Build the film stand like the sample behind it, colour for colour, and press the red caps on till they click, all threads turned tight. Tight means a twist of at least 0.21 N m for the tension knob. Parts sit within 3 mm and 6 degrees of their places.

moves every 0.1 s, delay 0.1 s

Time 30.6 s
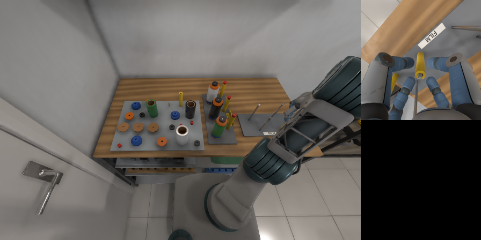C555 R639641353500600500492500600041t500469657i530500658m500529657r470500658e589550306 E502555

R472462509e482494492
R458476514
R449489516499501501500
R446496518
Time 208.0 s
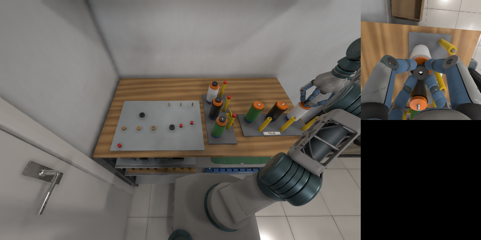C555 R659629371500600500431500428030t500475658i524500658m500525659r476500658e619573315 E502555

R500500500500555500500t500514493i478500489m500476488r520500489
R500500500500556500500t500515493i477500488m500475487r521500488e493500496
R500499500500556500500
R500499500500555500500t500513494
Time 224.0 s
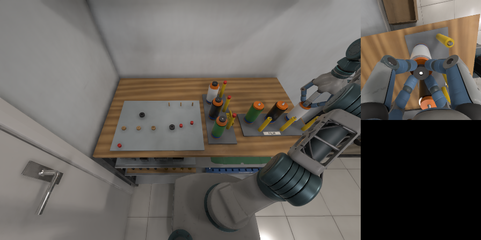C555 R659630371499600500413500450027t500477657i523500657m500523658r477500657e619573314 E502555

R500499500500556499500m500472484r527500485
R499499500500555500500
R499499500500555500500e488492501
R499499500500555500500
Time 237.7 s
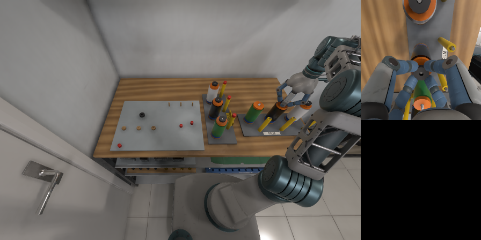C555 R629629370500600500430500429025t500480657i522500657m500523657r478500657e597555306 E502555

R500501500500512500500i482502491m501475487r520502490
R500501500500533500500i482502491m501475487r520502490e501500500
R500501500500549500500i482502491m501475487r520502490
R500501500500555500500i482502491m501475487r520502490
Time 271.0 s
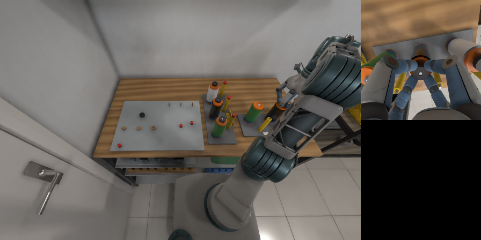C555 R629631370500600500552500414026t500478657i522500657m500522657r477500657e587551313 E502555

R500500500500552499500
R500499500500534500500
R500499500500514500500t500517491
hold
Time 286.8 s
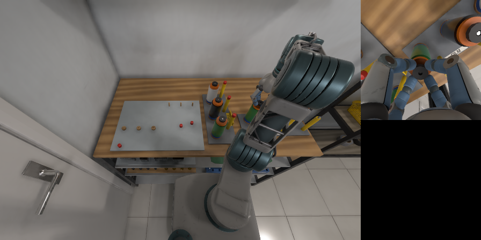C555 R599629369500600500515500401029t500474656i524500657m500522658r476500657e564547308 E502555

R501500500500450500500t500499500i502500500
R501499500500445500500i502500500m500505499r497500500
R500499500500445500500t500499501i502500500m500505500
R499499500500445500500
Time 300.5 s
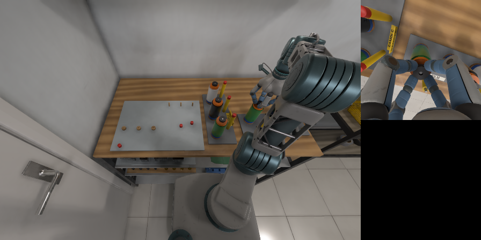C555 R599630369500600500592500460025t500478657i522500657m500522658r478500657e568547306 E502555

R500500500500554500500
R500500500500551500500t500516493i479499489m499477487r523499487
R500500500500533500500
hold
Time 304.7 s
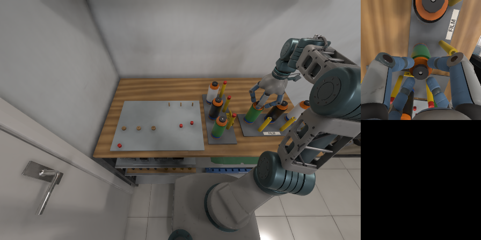C555 R599630369500600500447500415042t500469657i531500657m500530657r469500657e584549300 E502555

R500500500
hold
Rt500505500i496500500m500495500r505500500
R500500500500502500500
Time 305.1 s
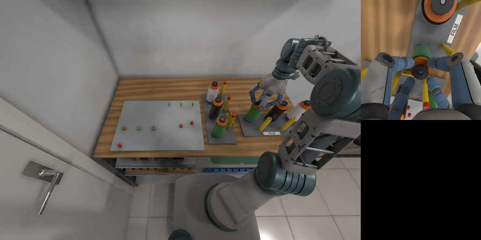C555 R599630369500600500452500412042t500469657i531500657m500530657r469500657e584549300 E502555

Rt500505500i496500500
R500500500500502500500t500505500i496500500m500495500r505500500
Rt500505500i496500500m500495500r505500500
R500500500500501500500t500505500i496500500m500495500
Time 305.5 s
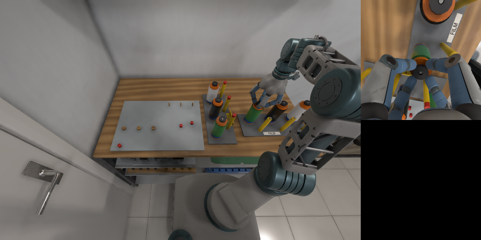C555 R599630369500600500450500414030t500476658i526500657m500524657r475500657e584549300 E502555

R500500500500505500500t500499500i496500500m500499500r501500500
R500500500500523500500t500504498i497500499m500496498r504500498
R500500500500543500500t500509496i489500495m500487494r513500494
R500500500500553500500t500515493i481500490m500479489r521500489
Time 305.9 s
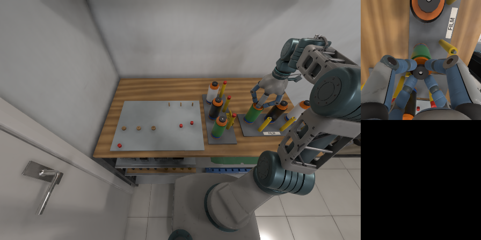C555 R599630369500600500432500427028t500476658i524500658m500523658r477500658e584549300 E502555

R500500500500554500500t500516492i478500489m500477488r523500488
R500500500500554500500i479500489
R500500500499555500500e499500501
R500499500499555500500t500515493
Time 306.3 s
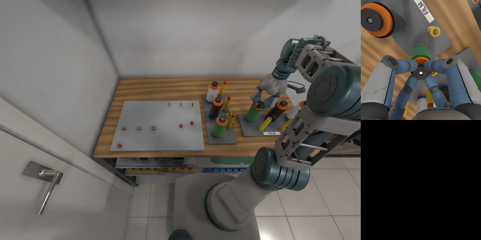C555 R599630369500600500400500497025t500478657i522500657m500522657r478500657e582548300 E502555

R500499500500555500500
R500500500500555500500
R500500500500554500500
R500500500500554500500
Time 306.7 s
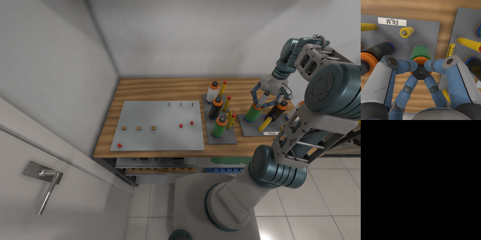C555 R599630369500600500428500570025t500478657i522500657m500522657r478500657e581548301 E502555

R500499500500555500500
R500499500500555500500
R500500500500555500500
R500500500500555500500
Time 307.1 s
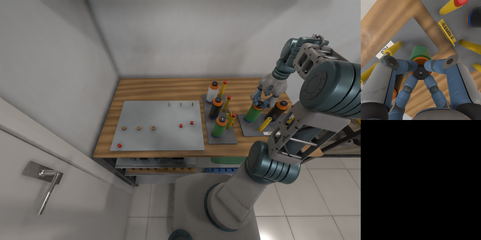C555 R599630369500600500500500600025t500478657i522500657m500522657r478500657e578547302 E502555

R500500500500554500500
R500500500500554500500
R500500500500555500500e495499502
R500500500500555500500
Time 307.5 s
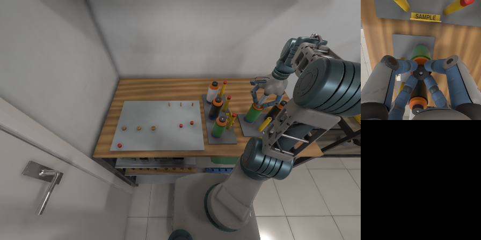C555 R599630369500600500571500570025t500478657i522500657m500522657r478500657e574547303 E502555

R500500500500554500500
R500500500500555500500
R500500500500555500500
R500500500500555500500
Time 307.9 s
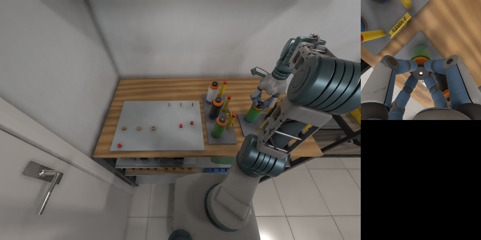C555 R599630369500600500600500498025t500478657i522500657m500522657r478500657e572547304 E502555

R500500500500554500500
R500500500500554500500
R500500500500555500500
R500500500500555500500e494500503
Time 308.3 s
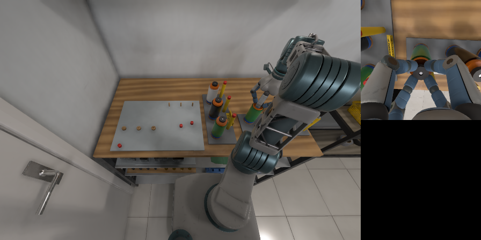C555 R599630369500600500569500427025t500478657i522500657m500522657r478500657e568547307 E502555

R500500500500551500500
R500500500500532500500
R500500500500512499500
Rt500512495i483500491m499480490r518500491
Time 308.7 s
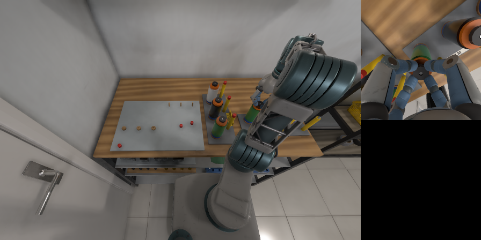C555 R599630369500600500517500401025t500478657i522500657m500522657r478500657e565547308 E502555

R500499500500500500500t500510496i486500493m499484492r515500493
Rm499484492
Rm499484492
Rt500505498i493500497m500492497r508500497
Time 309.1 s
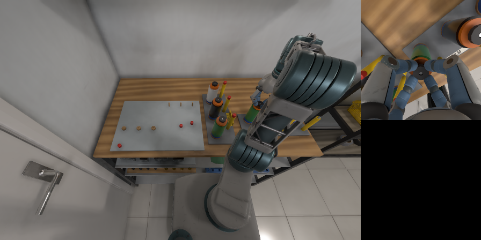C555 R599630369500600500517500401026t500478657i523500657m500522657r478500657e565547308 E502555

R500500500500498500500t500501500i499500500m500499500r501500500
Rt500498500i502500500m500502500r498500500
R500500500500498500500t500496500i504500500m500504500r496500500
R500500500500487500500t500493499i507500499m500507499r493500499
R500500500500466500500t500493500i507500500m500507500r493500500
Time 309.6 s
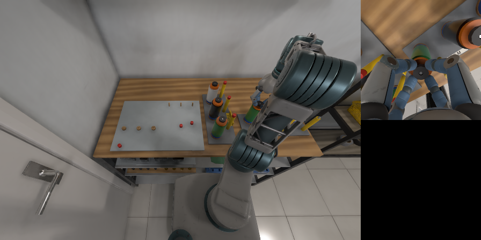C555 R599630369500600500519500402030t500475658i525500657m500525658r476500657e565547308 E502555

R500500500500451500500t500496500i504500500m500504500r496500500
R500500500500446500500
R500500500500445500500
R500500500500445500500
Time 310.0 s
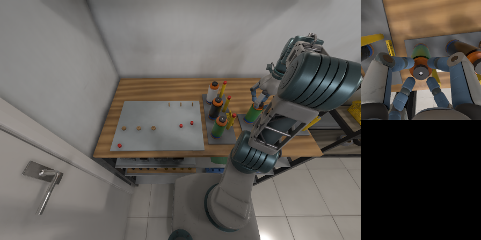C555 R599630369500600500565500424042t500469657i531500657m500530657r470500657e567547307 E502555

R500500500500446500500e512501494
R500500500500446500500
R501500499500445500500
R500500500500445501500
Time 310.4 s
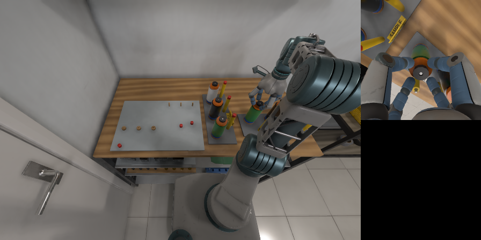C555 R599630369501600500600499503042t500469657i531500657m500530657r470500657e571547304 E502555

R500500500500446501500
R500500500500446500500
R500500500500446500500
R500500500500445500500
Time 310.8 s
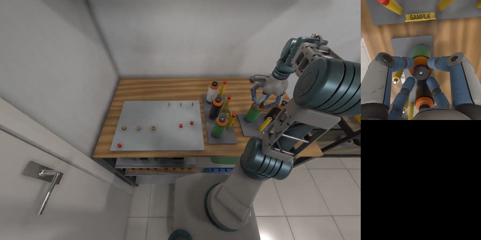C555 R599630369500600500568500574042t500469657i531500657m500530657r470500657e575547303 E502555

R500500500500445500500
R500500500500446500500
R500500500500446500500
R500500500500445500500
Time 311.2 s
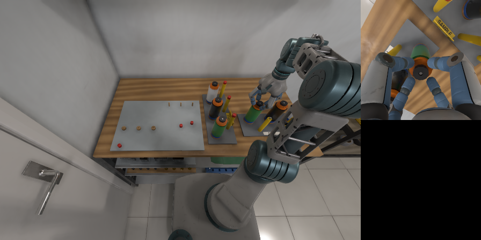C555 R599630369500600500495500600042t500469657i531500657m500530657r470500657e578547302 E502555

R500500500500445500500
R500500500500446500500
R500500500500446500500
R500500500500445500500
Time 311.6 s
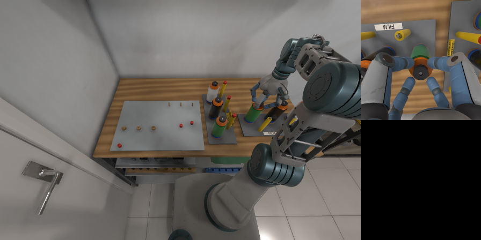C555 R599630369500600500431500573042t500469657i531500657m500530657r470500657e580548301 E502555

R500500500500445500500
R500500500500446500500
R500499500501446500500
R500500500500445500500
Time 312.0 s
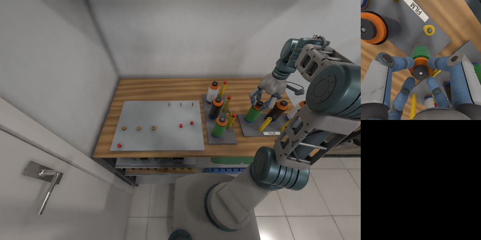C555 R599630369500600500400500492042t500469657i531500657m500530657r470500657e582548301 E502555

R500500500500445500500
R500500500500446500500
R500499500500458500500
R500500499500478500500
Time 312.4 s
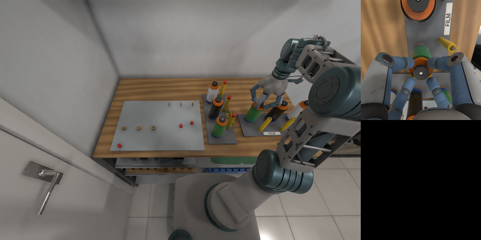C555 R599630369500600500436500423042t500469657i531500657m500530657r470500657e583549300 E502555

hold
hold
hold
R500500501500502500500t500505500i496500500m500495500r504500500
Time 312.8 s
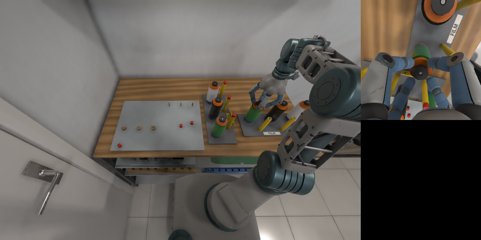C555 R599630369500600500452500412042t500469657i531500657m500530657r470500657e584549300 E502555

R499499501500503500500
Rt500505500m500495500r504500500
Rt500505500i496500500m500495500r504500500
R500500500500501500500t500505500m500495500r504500500
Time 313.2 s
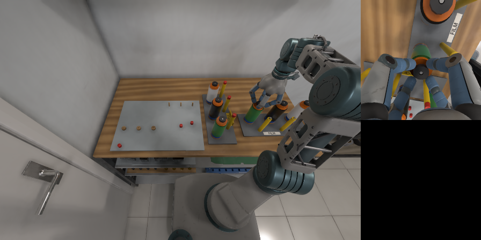C555 R599630369500600500450500413033t500474657i527500657m500526657r473500657e584549300 E502555

R500500500500505500500t500502500i496500500m500495500r504500500
R500500500500523500500t500499500i501500501m500500499r504500501e502500499
R500500500500542500500t500502499i499500500m500498499r501500500
R501501500500552500500t500510496i489500495m500487494r510500495
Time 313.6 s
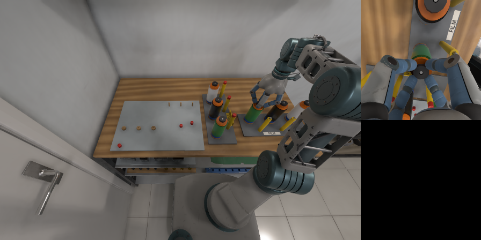C555 R599630369500600500438500421029t500476658i526500658m500524658r477500658e584549300 E502555

R501501500500555500500t500517492i478500489m500477489r520500488
R500500499500555500500t500520490i473500485m500471484r527500484
R500499499500555500500
R500499500500555500500
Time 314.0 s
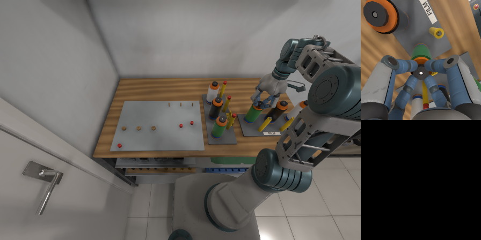C555 R599630369500600500401500487025t500478657i523500656m500522657r479500657e582548300 E502555

R499499500500555500500
R499499500500554500500
R499499500500554500500
R499499500500555500500e497500501
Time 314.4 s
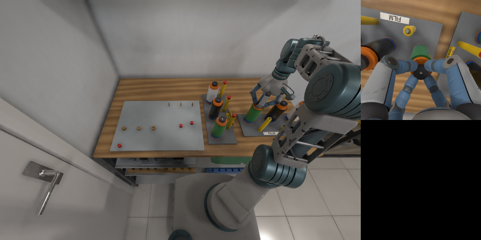C555 R599630369500600500422500562025t500478657i523500656m500522657r479500657e580548301 E502555

R499499500500555500500
R499499500500554500500
R499499500500554500500
R499499500500555500500
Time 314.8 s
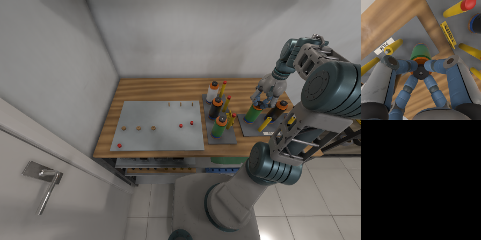C555 R599630369500600500490500599025t500478657i522500656m500522657r479500657e578547302 E502555

R499499500500555500500
R499499500500555500500
R499499500500554500500
R500500501500554500500
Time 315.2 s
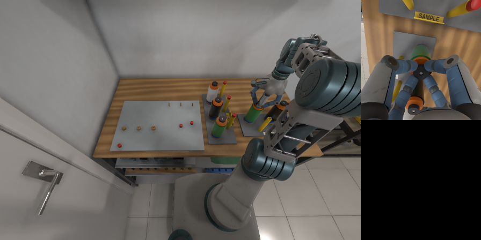C555 R599630369500600500564500577025t500478657i522500656m500522657r479500657e575547303 E502555

R500500501500555500500
R499499501500555500500
R500499501500555500500e495500502
R500500501500555500500
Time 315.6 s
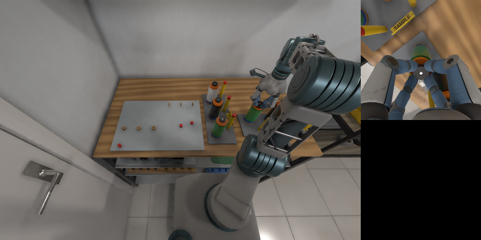C555 R599630369500600500598500518025t500478657i522500656m500522657r479500657e571547305 E502555

R500500501501555500500
R500499501501555500500t500518491i476500487
R500499501500555500500
R500500501500555500500
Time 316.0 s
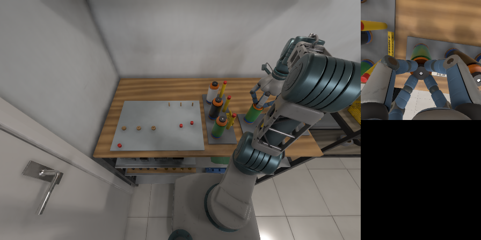C555 R599630369500600500582500442025t500478657i523500656m500522657r479500657e568547306 E502555

R500500501500552500500
R500500500500534500500
hold
R500500500500504499500
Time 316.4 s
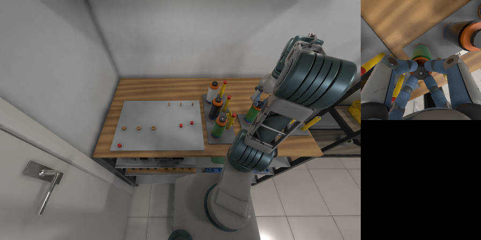C555 R599630369500600500520500402025t500478657i523500656m500522657r479500657e565547308 E502555

hold
hold
hold
R500500500500503500500t500509496i487500494m500485493r514500493
R500500500500505500500t500501500i501500500m500501500r501500500
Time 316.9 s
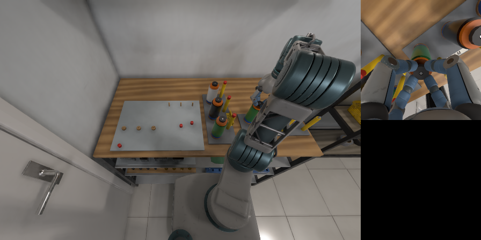C555 R599630369500600500519500402025t500478657i523500656m500522657r479500657e564547308 E502555

R500499500t500498500i502500500m500502500r498500500
R500498500t500496500i504500500m500504500r496500500
R499491500500499500500t500494500i505500500m500505500r494500500
R494483500500496500500t500493500i506500500m500505500r493500500
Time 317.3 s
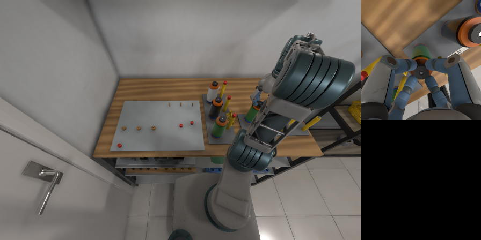C555 R599630369500600500515500401031t500476657i526500657m500525658r476500657e564547308 E502555

R483477499500492500500t500496500i503500500r495500500
R472476498500488500500r498500500
R460483498500484500500e486498484
R452492497500481501500
